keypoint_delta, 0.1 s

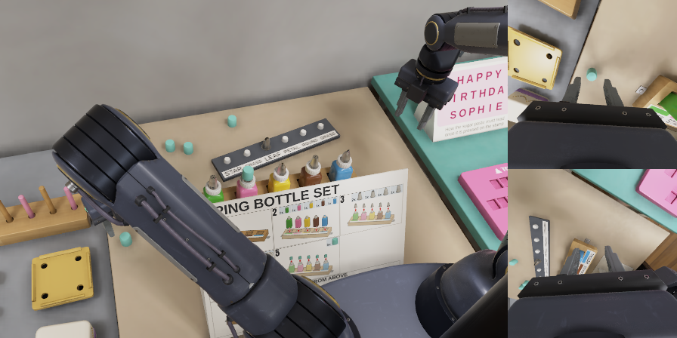R 389 719 741, 0 100 0, 73 0 -68, 47. L -239 882 542, 0 100 0, 81 0 59, 43. Base. Camera 951, 4 78 63, 100 -5 0

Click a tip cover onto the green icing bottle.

R500500500500500500500500500 L500518500499500500500500499 B500500500
